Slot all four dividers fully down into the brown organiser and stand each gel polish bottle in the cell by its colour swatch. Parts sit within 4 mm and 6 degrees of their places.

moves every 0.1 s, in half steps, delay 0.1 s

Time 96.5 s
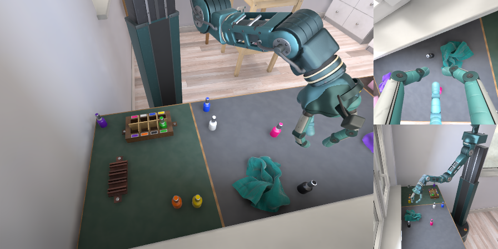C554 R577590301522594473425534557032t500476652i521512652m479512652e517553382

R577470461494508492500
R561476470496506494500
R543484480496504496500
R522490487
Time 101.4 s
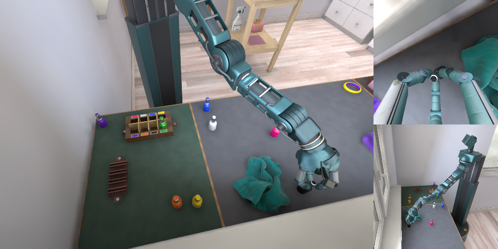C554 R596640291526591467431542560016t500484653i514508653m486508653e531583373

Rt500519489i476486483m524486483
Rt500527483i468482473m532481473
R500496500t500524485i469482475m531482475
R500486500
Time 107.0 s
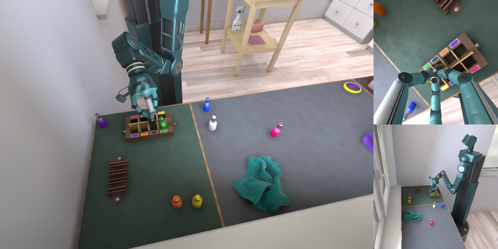C554 R463629352510597476452526584011t500487651i512507651m488507651e479621420

R500534500i469485475m532484474
R500534502i469485475m532484474
R500530500t500516491i475488483m526487482
R500520500t500506497i491496495m509495495
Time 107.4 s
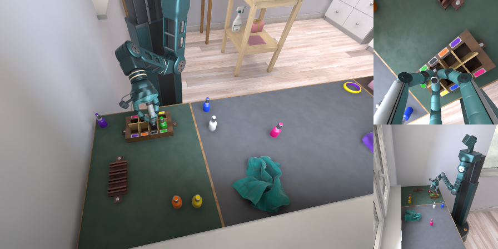C554 R463636352510597476452526584011t500487651i512507651m488507651e483621424

R500510500t500499500i501500500m499500500
Rt500499500
Rt500498500i501501500m499501500
R500500500t500498500i501501500m499501500
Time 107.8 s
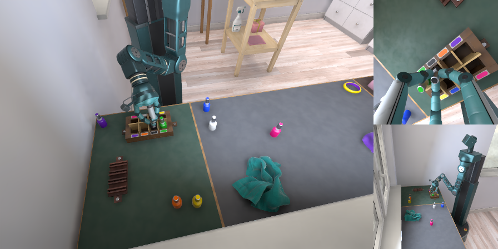C554 R463638352510597476452526584016t500485651i514508652m486508652e484621425

Ri502501499m498501499
hold
Ri501501500m499501500
Rt500498501i502501501m499501501
R500494500t500497501i502501501m498501501
R500484500t500497501i502501501
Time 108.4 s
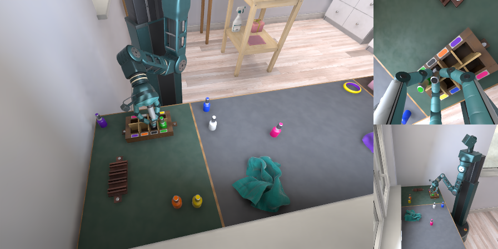C554 R463639352510597476452526584020t500482652i516509652m483510652e484621425

R500466498
R502454494t500496500i503502500m497501500
R507456484t500495500i504502500m497502500
R511468470500498500500
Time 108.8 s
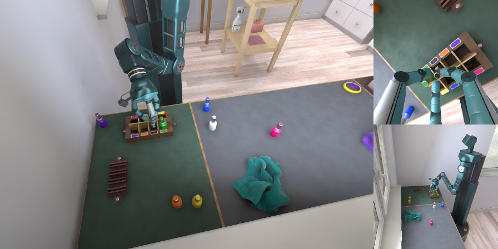C554 R463631351510597476452526584026t500479652i518510652m481511652e481621422

R520484451498498502500
R527496431496498502500
R533502413496496502500
R536502403496496502500
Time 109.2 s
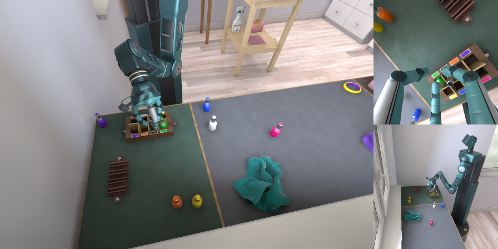C554 R467628340509596475451526583032t500476652i521512652m479512652e479620415

R538502397494496502500
R540502395494496502500
R540502395494496504500
R540500395494496504500
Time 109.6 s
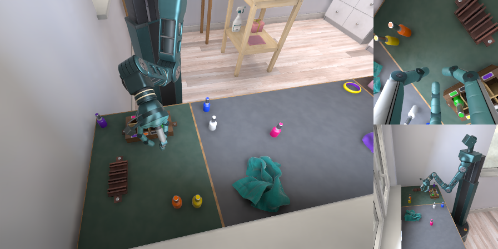C554 R475629319508596473447528581032t500475652i521512652m479512652e478616403

R538502393492496502500
R538502393492496502500
R536502399
R535502405494498504500
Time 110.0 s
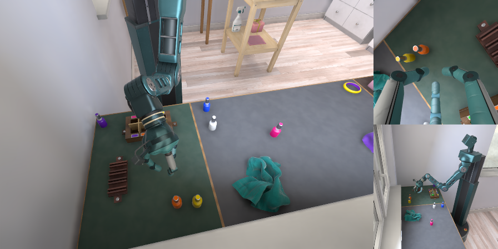C554 R483629297507595469445529578032t500475652i521512652m479512652e480610389

R529502419494498504500
R522502437494496502500
R514500458
R509500476
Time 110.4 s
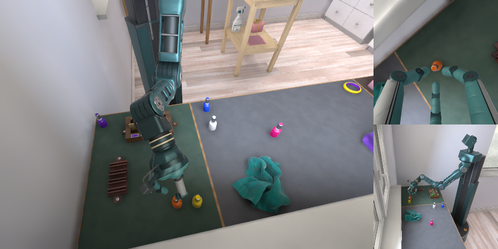C554 R489630282506594467443531576032t500475652i521512652m479512652e482603377

R502498488
R500500496
hold
hold
hold
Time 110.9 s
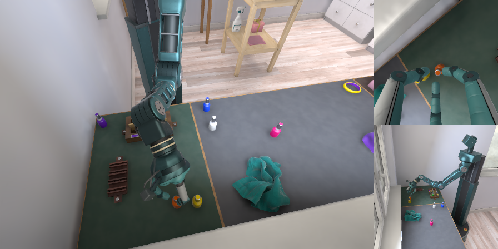C554 R490630280507594466443531576032t500475652i521512652m479512652e482601375

R500504500
R500508500
R500520500
R500532498t500502500i498499500m502499500
R500538500t500504500i496498500m504498500
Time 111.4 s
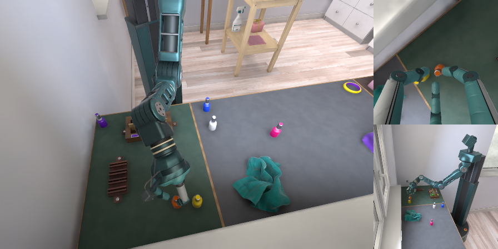C554 R490631280507594466443531576032t500475652i521512652m479512652e482601376

R500536500t500504500
R500526500t500504500i496498500m504498500
R500514500t500504500i496498500m504498500
Rt500504500i496498500m504498500
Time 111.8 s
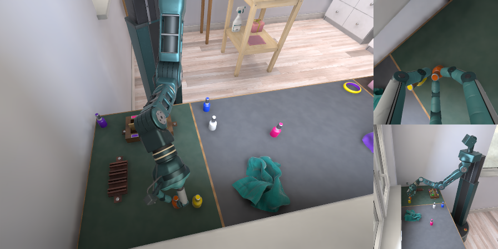C554 R490639280507594466443531576024t500480652i517510652m483510652e482602377

Rt500504500i496498500m504498500
Rt500504500i496498500m504498500
Rt500502500i496498500m504497500
Rt500505497i493496496m507496496
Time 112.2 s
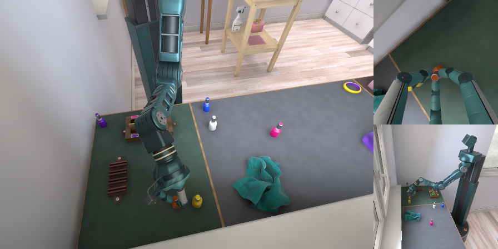C554 R490639280507594466443531576015t500484653i514508653m486508653e482603377

Rt500515492i481489487m519489487
Rt500524485i471483476m530483476
R500494500t500525484i469482474m531482474
R500484500t500524485i470482475
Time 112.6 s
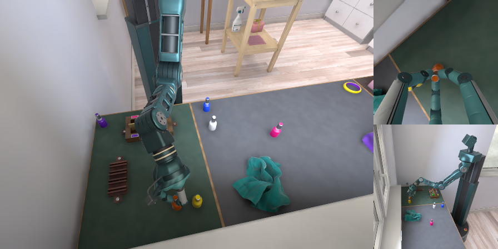C554 R490639280507594466443531576011t500486651i512507651m488507652e482603377

R500462500t500523486
R500444500
R500434502
R496438508
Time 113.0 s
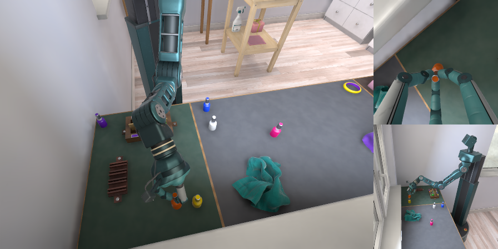C554 R489631280507594466443531576011t500487651i512507651m488507652e482602376

R489456522502504502500
R481476537504506500500
R472492559504508500500
R463498575504508500500
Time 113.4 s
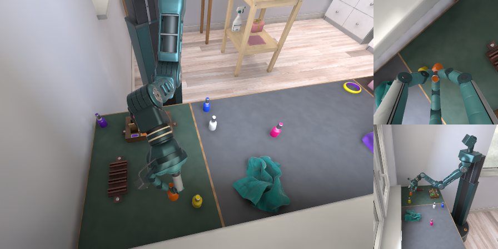C554 R487623285505594467445530578011t500487651i512507651m488507652e482602376

R457500588504510500500
R451500594506512500500
R450502598506514500500
R450502600508514500500
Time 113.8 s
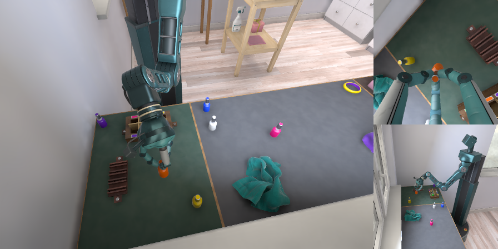C554 R478623303503595469451528582011t500487651i512507651m488507652e479609387

R448502600508512500500
R448500600506512500500
R448502600506512500500
R450502600508512500500
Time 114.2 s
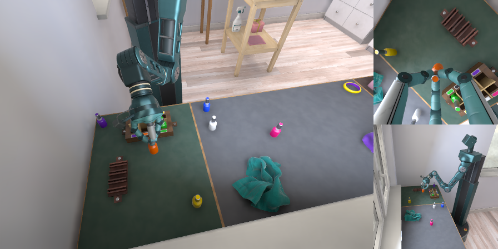C554 R467623324500596472459525587011t500487651i512507651m488507652e477615400

R450500596508512500500
R455502590506512500500
R461506577506510500500
R470508561506508500500
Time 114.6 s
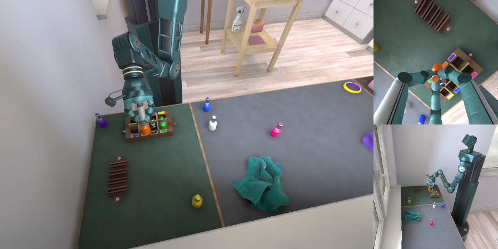C554 R458623343498597476466522592011t500487651i512507651m488507652e476618411

R479508539
R487506524502504500500
R494504510
hold
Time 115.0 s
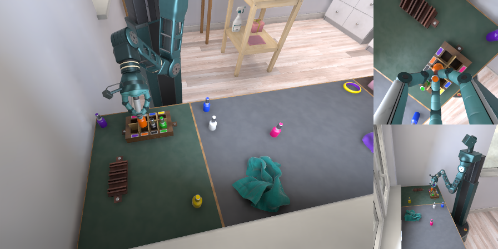C554 R454625351498598478470520593011t500487651i512507651m488507652e477620416

hold
R500498500
hold
hold
R500500500
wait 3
R500504500500500502500
R500510500
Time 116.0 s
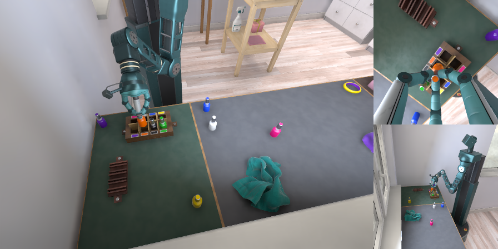C554 R453625351497598478470520593011t500487651i512507651m488507652e477620416

R502518500
R502526500
R500532500
R500534500
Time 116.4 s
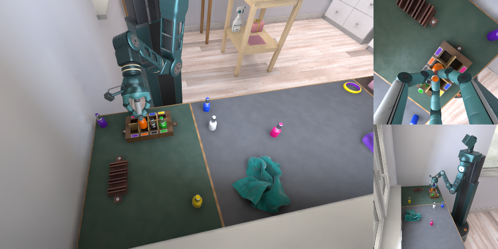C554 R454628351497598478469520593011t500487651i512507651m488507652e479620419

R500532500
R500530500
R500526500t500517491i476487483m525487482
R500518500t500506497i491495495m509495495
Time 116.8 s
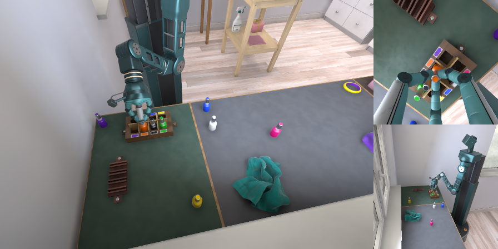C554 R453635351497598478469520593011t500487651i512507651m488507652e482621422

R500510500t500499500i501500500m499500500
Rt500499500
Rt500498500i501501500m499501500
Rt500498500i501501500m498501500
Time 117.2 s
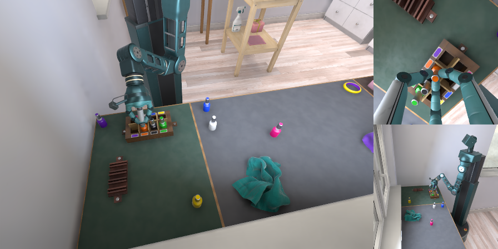C554 R453637350496598478469520593015t500484651i514508652m487508652e483621424

Ri502501500
Ri501501499
Ri502501500m498501500
R500498500t500499500i502501500m497501500
R500492500t500498501i502501501
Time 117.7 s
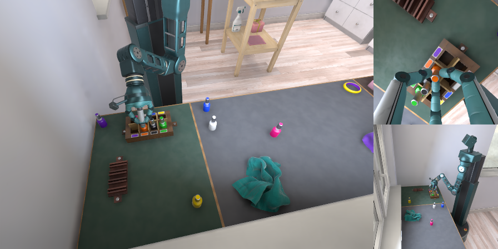C554 R453638351497598478469520593019t500482651i516509651m485509652e483621424

R500484500t500497501i502501501
R502468498
R504456492502498500500t500496500i503502500m497502500
R513460482t500496500i504502500m496502500
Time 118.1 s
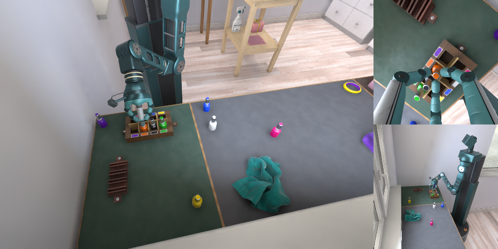C554 R454633350497598478469520593024t500480652i517510652m483510652e482621422

R521474471502498500500
R534488453504496500500
R546498438506494498500
R557502424506494498500
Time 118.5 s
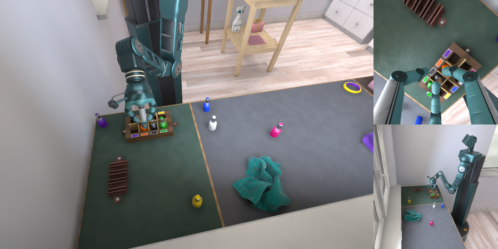C554 R459628343497598481467517593032t500476652i521512652m479512652e479620415

R561504416506494500500
R563504412506494500500
R565504410506494500500
R567504410508492498500
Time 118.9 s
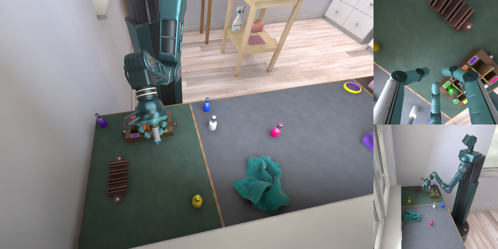C554 R471630326498599486463512592032t500476652i521512652m479512652e479616402

R567504410508492498500
R565504410506494498500
R565504410506494500500
R565502410506492500500
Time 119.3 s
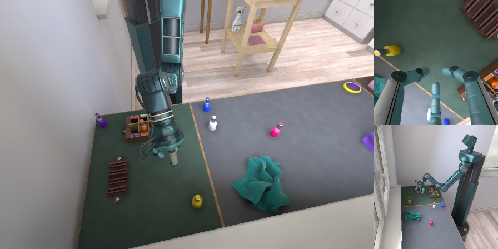C554 R485631308499600492459507591032t500476652i521512652m479512652e483609387

R565502412506492500500
R561504416504494498500
R557504420504494498500
R547504432504494498500
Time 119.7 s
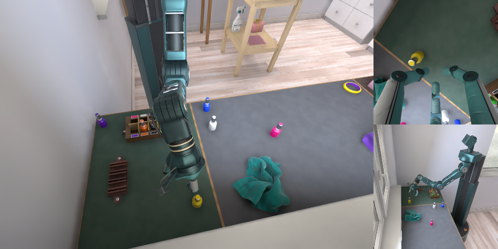C554 R499631290499600497454502589032t500476652i521512652m479512652e489598371

R536502447
R523502465500498500500
R515500479500498500500
hold
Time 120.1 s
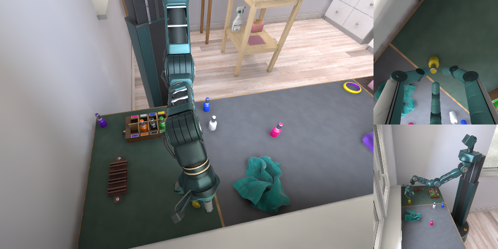C554 R506632281499600500452500588032t500476652i521512652m479512652e493586362

hold
hold
hold
hold
R500502498
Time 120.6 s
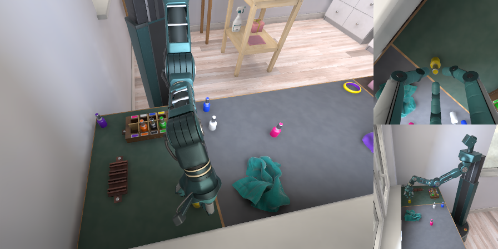C554 R506632280500600500451500587032t500476652i521512652m479512652e493585360

R500506498t500502500i498499500m502499500
R500516498t500504500i496498500m504498500
R500526500
R500530502t500504500i496498500m504498500
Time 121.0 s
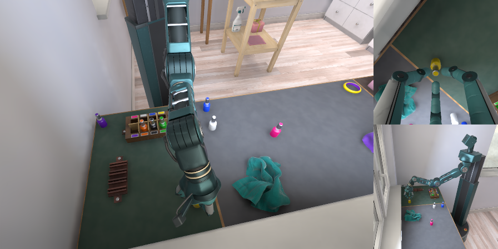C554 R506634280500600500452500587027t500479652i519511652m481511652e493585360

R500528502t500504500i496498500m504498500
R500520500t500504500i496498500m504498500
Rt500504500i496497500m504498500
R500502500t500504500i496497500m504498500
